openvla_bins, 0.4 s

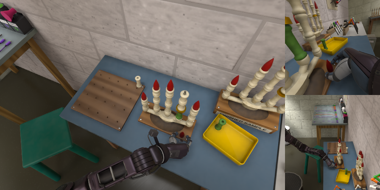R 150 156 659, 32 -34 88, 93 26 -24, 18, tips 13 18 104, 13 60 105, 5 38 60, -8 34 54, -18 32 48. Base. Camera 672, -8 -51 -86

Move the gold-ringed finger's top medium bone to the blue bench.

124 133 120 128 128 128 57 128 128 128 128 128 128 128 128 128 128 127 129 128 128 128 128 128 128
